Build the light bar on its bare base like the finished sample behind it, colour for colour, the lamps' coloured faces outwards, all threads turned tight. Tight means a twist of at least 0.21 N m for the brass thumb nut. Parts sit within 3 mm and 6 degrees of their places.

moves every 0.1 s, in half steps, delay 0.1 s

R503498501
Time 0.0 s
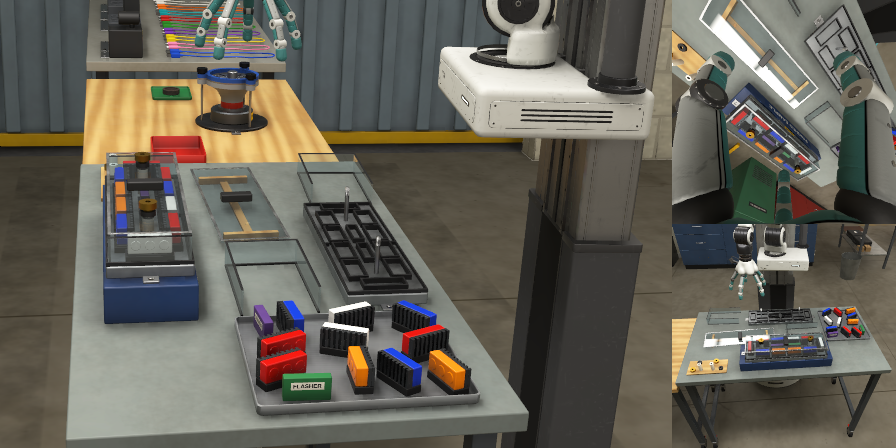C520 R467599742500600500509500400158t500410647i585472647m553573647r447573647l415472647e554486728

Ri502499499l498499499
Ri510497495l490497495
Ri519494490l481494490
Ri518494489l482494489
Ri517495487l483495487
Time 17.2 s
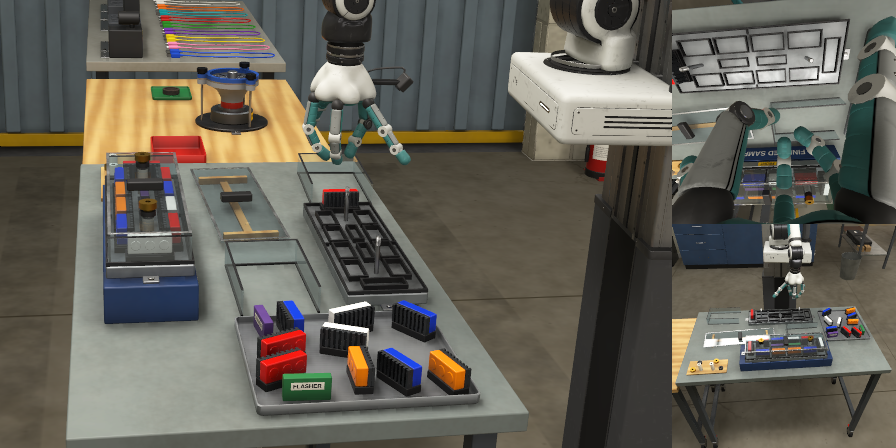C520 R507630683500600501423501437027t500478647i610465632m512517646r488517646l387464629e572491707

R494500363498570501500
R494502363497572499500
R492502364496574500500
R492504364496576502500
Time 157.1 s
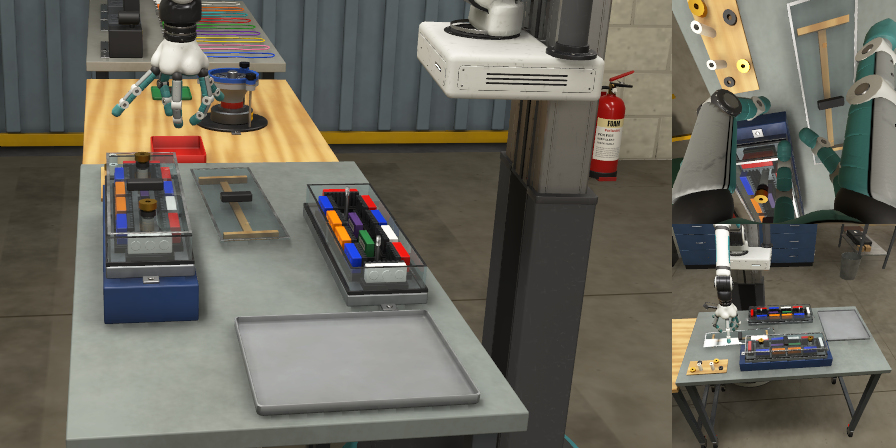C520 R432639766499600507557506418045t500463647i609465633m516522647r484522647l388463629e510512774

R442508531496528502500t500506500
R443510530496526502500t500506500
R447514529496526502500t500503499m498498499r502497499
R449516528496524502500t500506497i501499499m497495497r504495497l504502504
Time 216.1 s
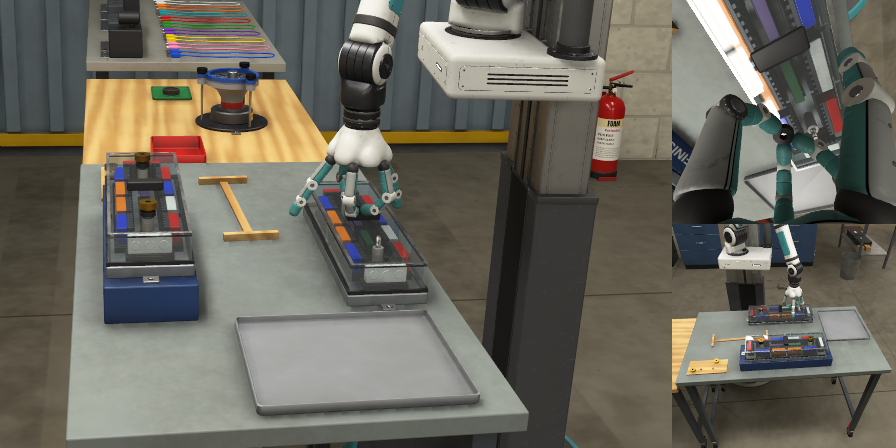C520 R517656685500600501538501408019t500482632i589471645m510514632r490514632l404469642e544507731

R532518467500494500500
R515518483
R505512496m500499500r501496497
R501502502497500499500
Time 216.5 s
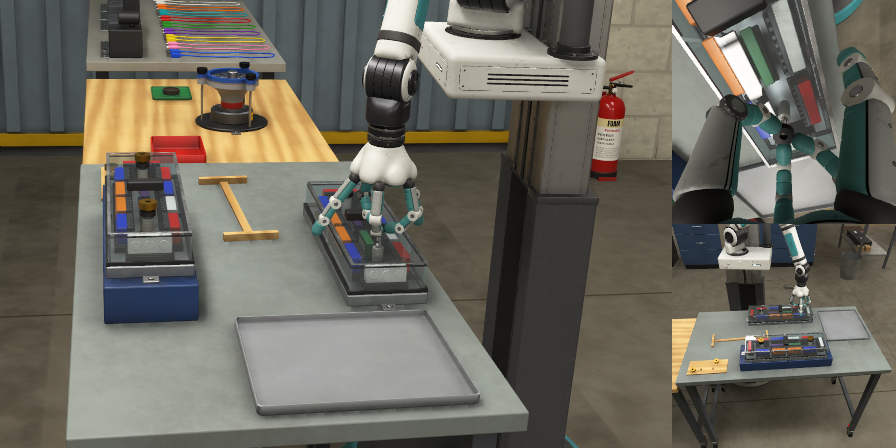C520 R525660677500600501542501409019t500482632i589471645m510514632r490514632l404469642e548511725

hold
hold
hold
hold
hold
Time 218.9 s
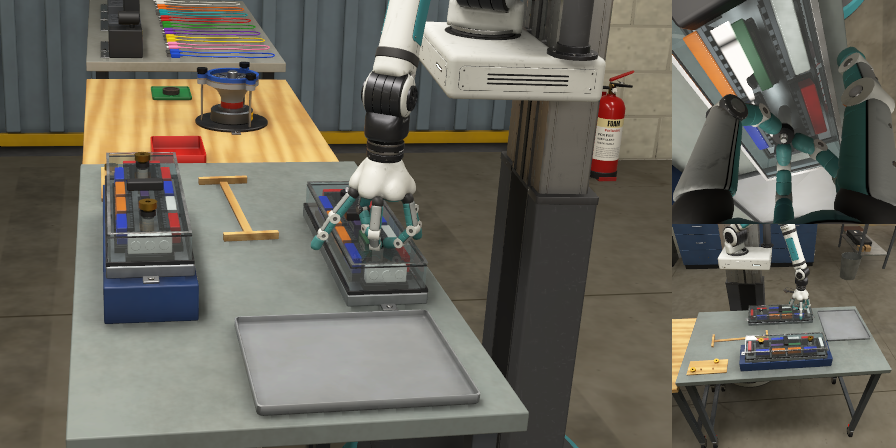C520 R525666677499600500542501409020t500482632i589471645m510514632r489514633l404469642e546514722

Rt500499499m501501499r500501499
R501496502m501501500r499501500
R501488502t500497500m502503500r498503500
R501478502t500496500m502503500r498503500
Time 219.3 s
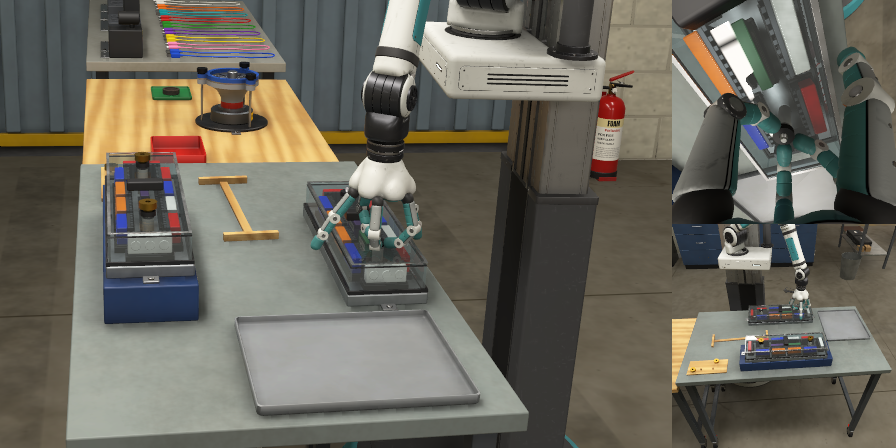C520 R525666677499600500542501409023t500480632i589471645m511515632r489516632l404469642e546514723

R502468504i512496494m503503500r498503500l492497494
R502464504i515495491l491497493
R501468502t500499501i513496492m501501501l490497493
R501476502i506498495l490497492
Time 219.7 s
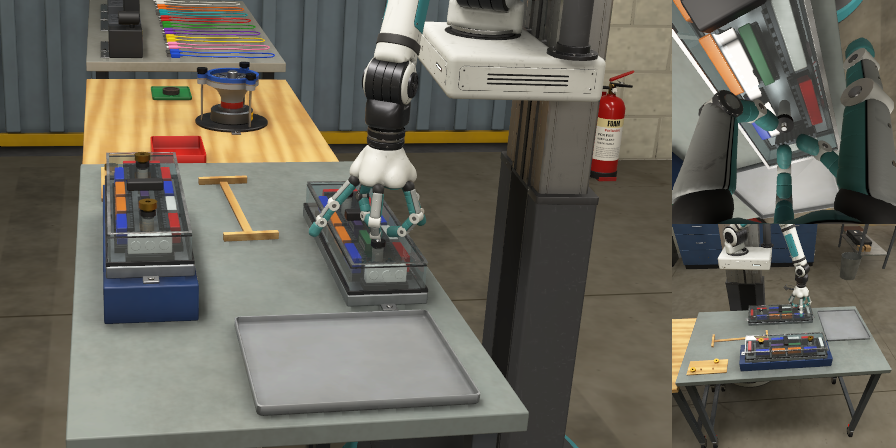C520 R525660677499600500542501409031t500476632i600467640m513519632r487519632l399467638e548510726

Ri511497490l492498494
R503496501l496499496
Ri510497492
R501498502l498499498
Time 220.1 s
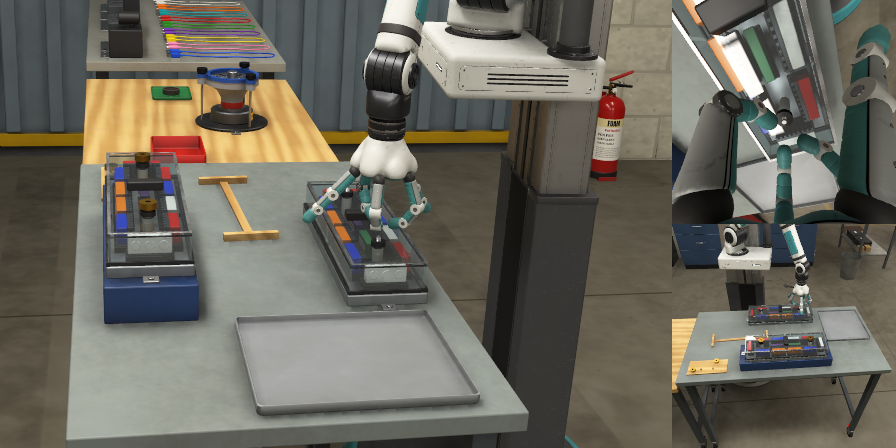C520 R525657677499600500542501409032t500476633i606465635m514519633r486519632l389464631e548509727

Ri501500499m501501500r499501501
Rt500493506i495502504m505507506r495507507l503501503
Rt500474515i487504510m517523515r483523516l512504510
Rt500455515i480506513m529539515r471539515l521507514
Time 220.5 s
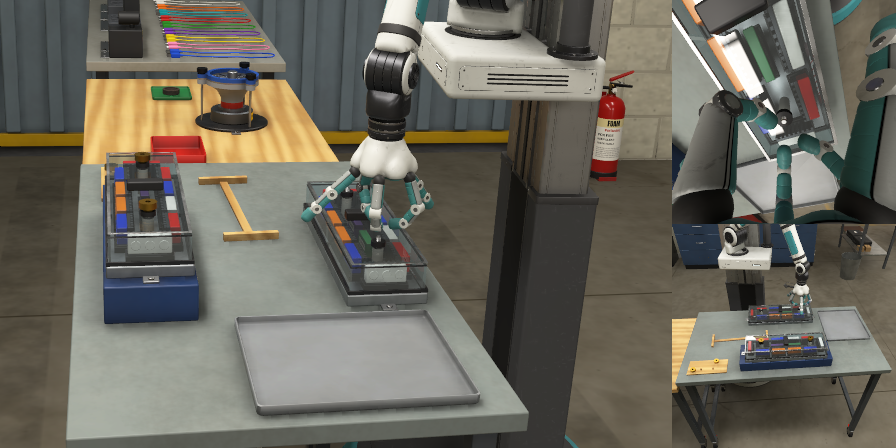C520 R525657677499600500542501409036t500474634i610464632m515521634r485521635l388464630e548509727

Rt500450507i480506512m529540508r471540507l523507514
Rt500465500m523532499r477531498
Rt500479497
Ri497501501
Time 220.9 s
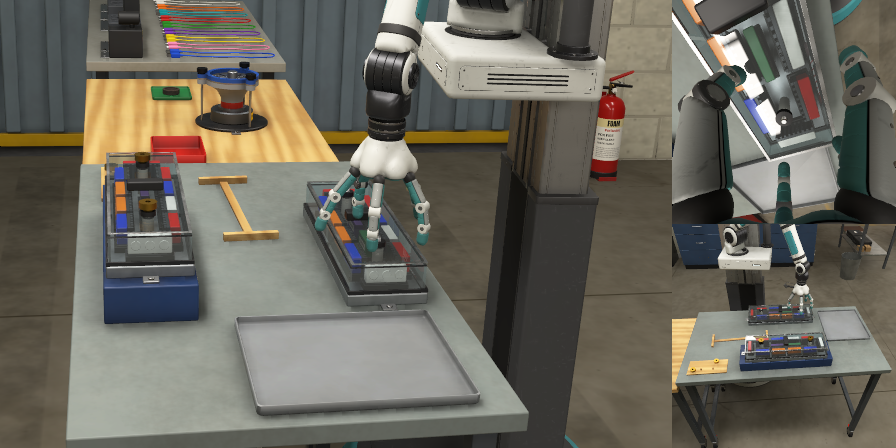C520 R525657677499600500542501409152t500417648i588471646m550568648r451568648l412471646e548509727

Rr498503499
R501496502t500504500i497501500m500499500r501499500l503501500
R496482506t500510500i495502500m497496500r503495500l506502500
R488464514t500512500i492503500m495493500r505493500l508503500
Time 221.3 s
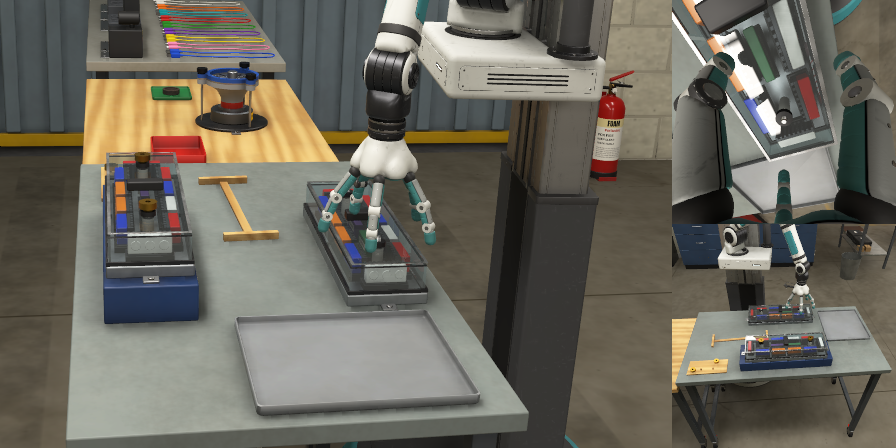C520 R525657677499600500542501409158t500412647i585472647m553572647r448572647l415472647e549508727

R470452532500504500500t500509500i491503500m494492500r506492500l509503500
R453450548500508500500t500506500i491503500m494492500r506492500l509503500
R432456566500510500500t500504500i490503500m494492500r506492500l510503500
R420464577500510500500t500504499i490503499m494492499r506491499l510503499
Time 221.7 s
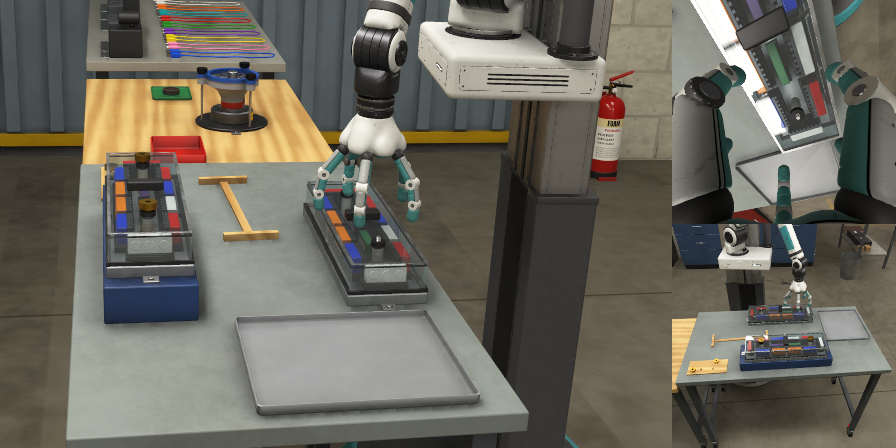C520 R518648682499600500540500408137t500425647i574476647m546563647r455562647l426476647e548502735

R412472585500512500500t500504500i490503500m494492500r507491500l510503500
R412478585502514499500t500506500i490503500m494492500r507491500l510503500
R413484582502514499500t500507500i489504500m494492500r507491500l510504500
R415490582501514502500t500508500i489504500m494491500r507491500l511504500
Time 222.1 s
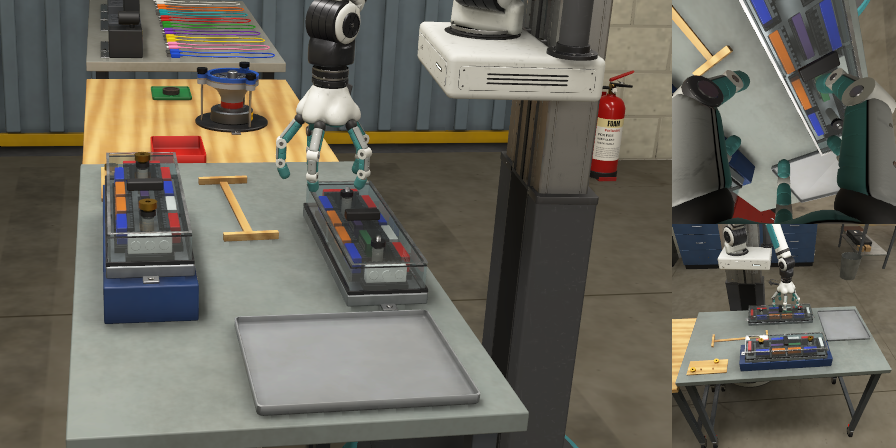C520 R500642700500600500531500405116t500431647i562480647m538553647r463551647l438480647e541498746

R417492581501512502500t500508500i489504500m493491500r507491500l511504500
R418494578501512502500t500508500i489503500m493491500r507491500l511503500
R421496575501510502500t500508500i489503500m493491500r507490500l511503500
R425498573501510502500t500508500i489504500m493491500r507490500l511504500
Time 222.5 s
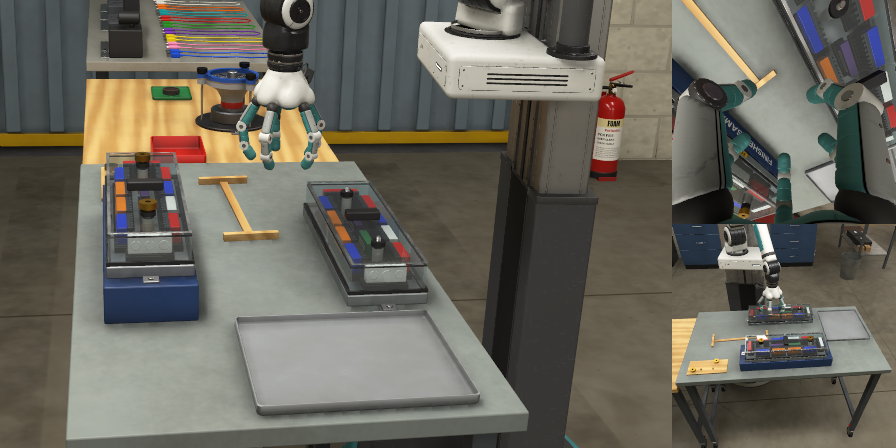C520 R481640717500600500522500403091t500441647i549484647m530542647r471540647l451484647e533498755

R426498572501510502500t500509500i489504500m493490500r507490500l511504500
R428498572500508500500t500510500i489504500m493490500r507491500l511504500
R429498569500506500500t500511500i489504500m493490500r506491500l511503500
R430500566501506502500t500511500i495501500m496495500r503496500l506502500
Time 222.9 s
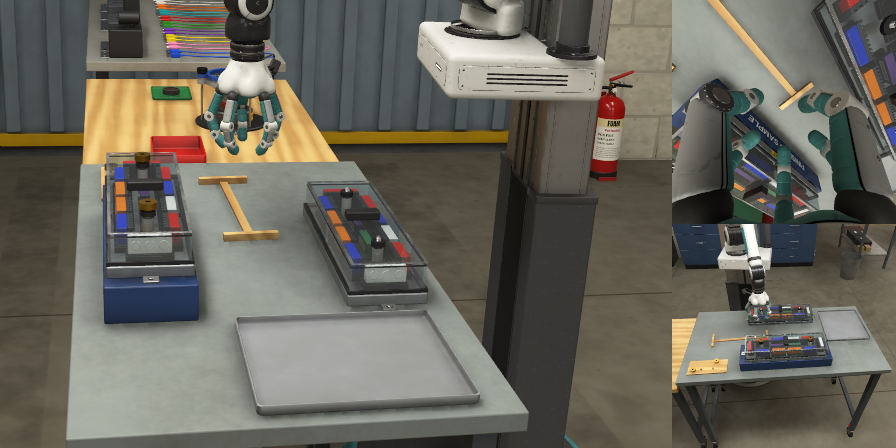C520 R465640732500600500516499401065t500452647i535489647m522531647r479529647l464489647e525501761

R434502565501506502500t500511500i495501500m496495500r503496500l506502500
R436502564501506502500t500511500i496501500
R437504561t500506500r501498500
R439506561501504502500t500506500
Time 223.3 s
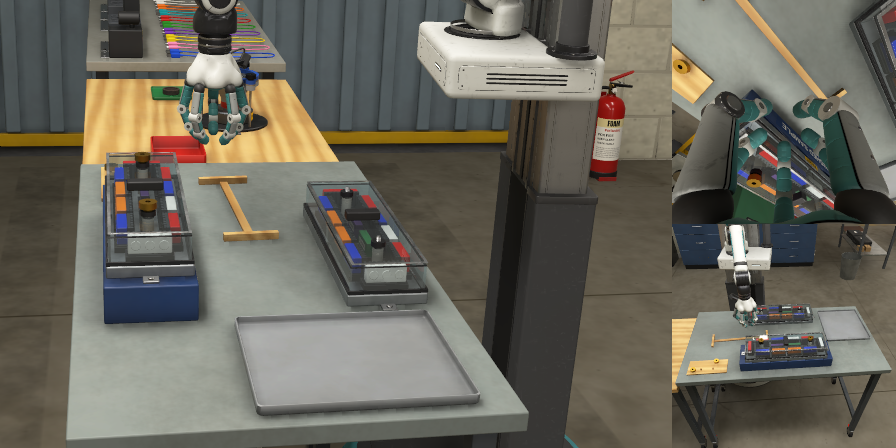C520 R450641746500600500511500401045t500467647i528491647m517524647r483523647l472491647e518505767

R441508560t500504499i494502498m497495498r503496498l505502498
R442510557500502500500i499500500m500499500r500500499l501500500
R443514555t500501500i501500500r499501500
R445516554m501501500r499502501
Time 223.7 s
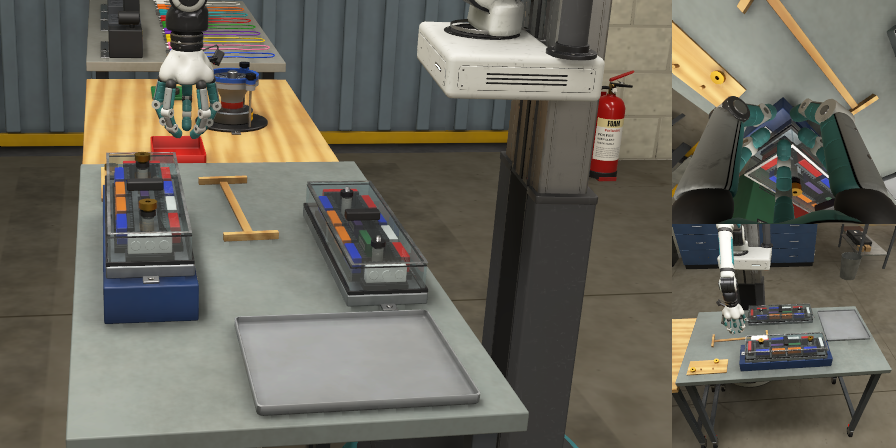C520 R436643758500600500509500400036t500473646i524492646m515521646r485520646l476492646e510512773

R448520552l499500500
R451524549
R455528547
R456532545
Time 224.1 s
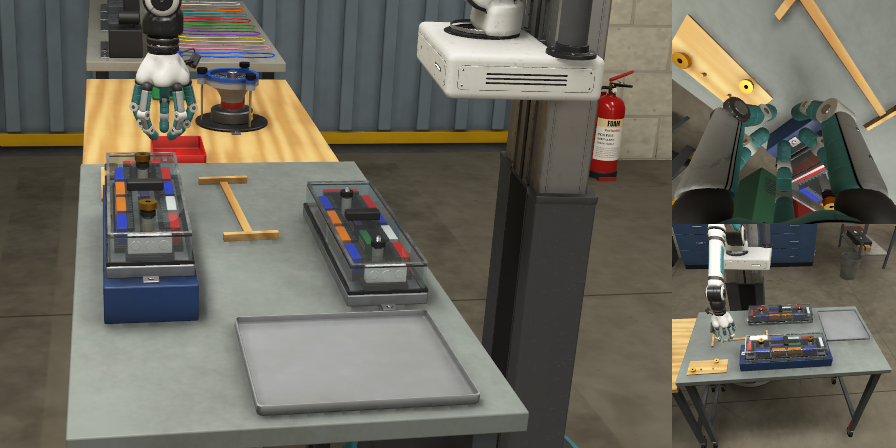C520 R424648769501600500509500400039t500473647i526492646m516522646r484522647l474492647e502520777

R462536538
R472538531
R476538525
R479538522
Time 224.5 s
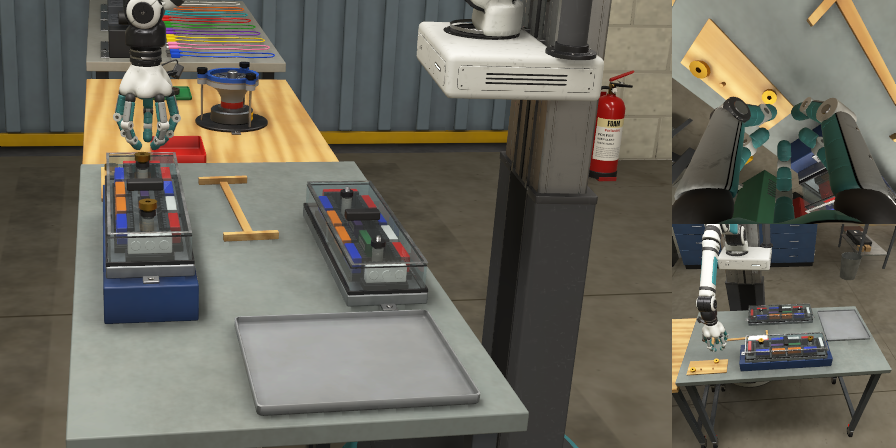C520 R415656777501600500509500400039t500473647i526492646m516522646r484522647l474492647e496531781

R485536517
R493532509
R496528506
R498528505
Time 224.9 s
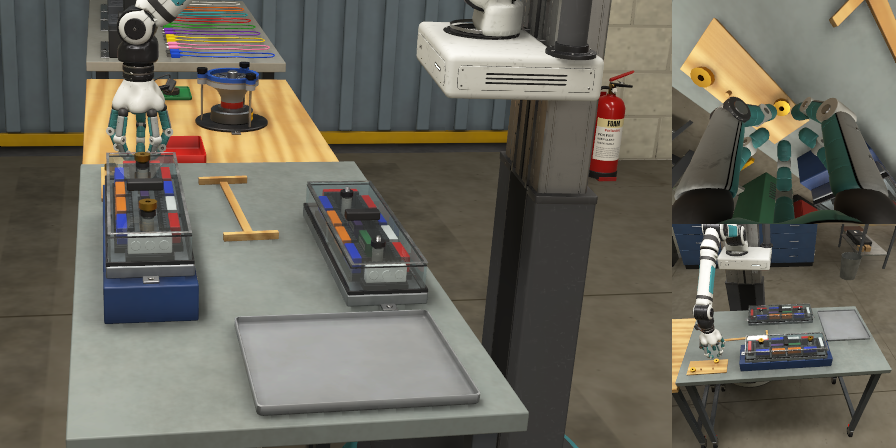C520 R412664780500600500509500400039t500473647i526492646m516522646r484522647l474492647e492539783

R499522503
R501516502
R503510501
R503510501
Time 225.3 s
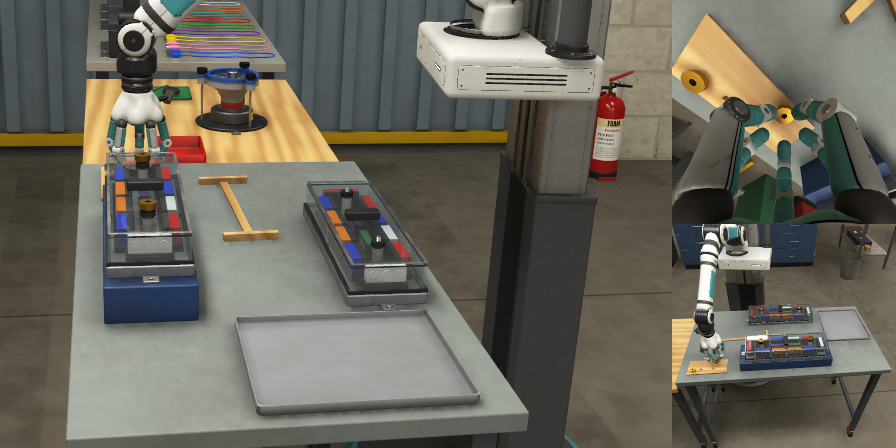C520 R411669781500600500509500400039t500473647i526492646m516522646r484522647l474492647e491543783

R503506501
hold
hold
hold
hold
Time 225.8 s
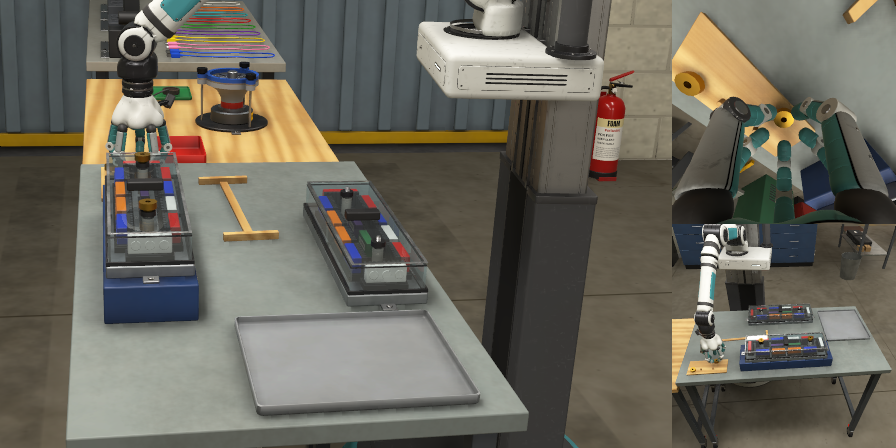C520 R411671781500600500509500400039t500473647i526492646m516522646r484522647l474492647e491544783

R501512502
R501524502t500502500i499500500m499499500r501498500l502500500
R503530501t500506500i495501500m497496500r503496500l505501500
R503524501i492503500m495493500r503495500
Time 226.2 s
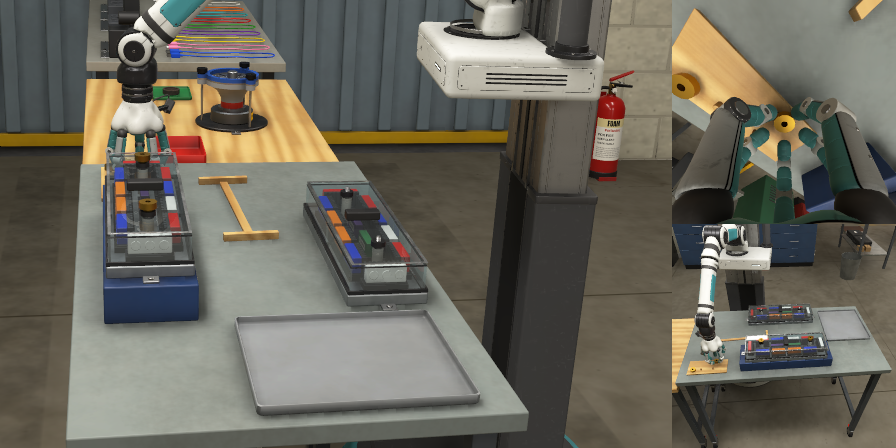C520 R411675781500600500509500400037t500474647i526492647m516521646r484522647l475492647e490546783

R503512501t500506500i495502500m497496500r503496500l505502500
R503502501t500505500i495502500m497496500r503496500l505502500
Rt500501499i499500499m499499499r501499499l501501499
Rt500504498i494502497m496494497r504495497l505502497
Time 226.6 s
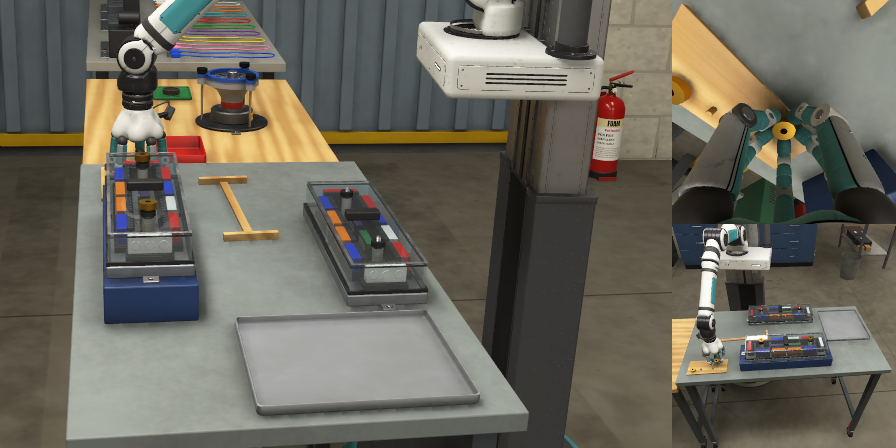C520 R411677781500600500509500400025t500480647i519494647m512517647r488518647l481494647e489549783

Rt500508495i489504494m492490493r507490493l511503494
Rt500511494i487505493m491488492r509488492l513504493
Rr508488493
R503496501t500509495i489504494
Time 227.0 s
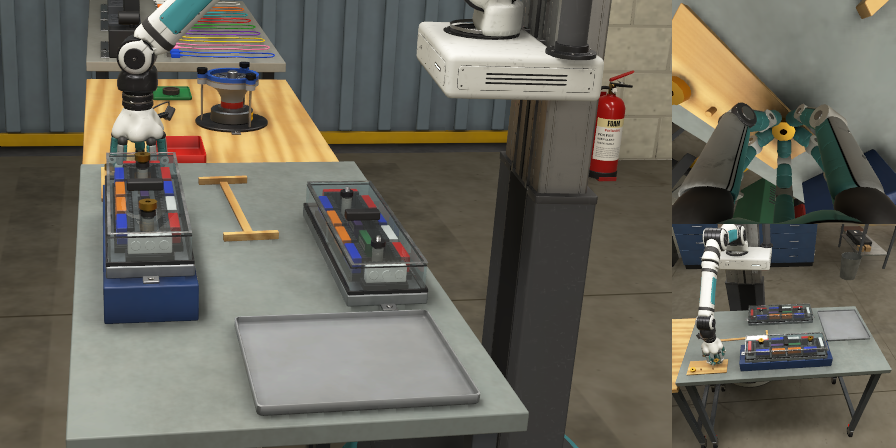C520 R411678781500600500509500400022t500481646i517494645m511515646r489516646l482494646e489549783

R503482501
R504464500500498500500
R514440496500494500500r507488493
R530424489500488500500
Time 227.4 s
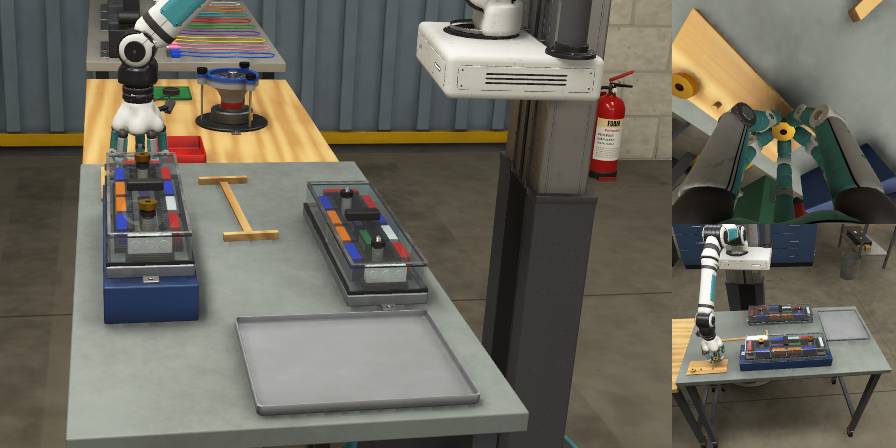C520 R412673781500600500510500401022t500481646i517494645m511515646r489516646l482494646e490546783

R562422476500476500500
R593430463500464500500
R613446454500456500500
R622464450501450497500
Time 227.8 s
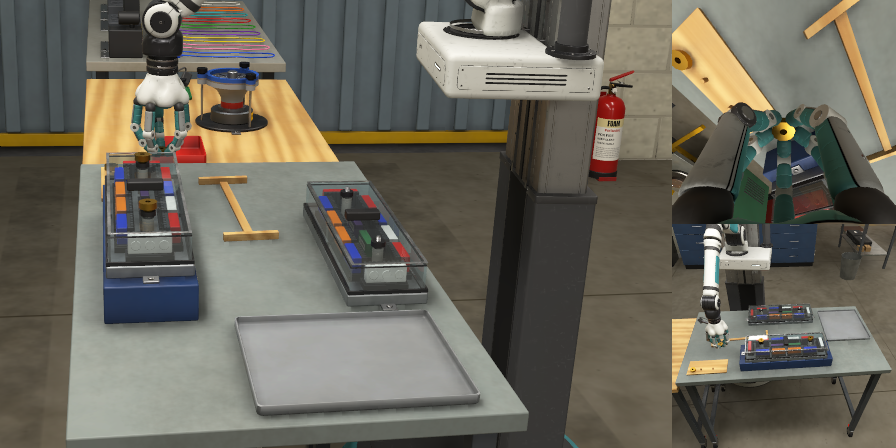C520 R426657774499600500530500405022t500481646i517494645m510515646r489516646l482494646e499526780

R626480449501446497500
R626488449499446498500
R628492448499444498500
R628496448499442498500
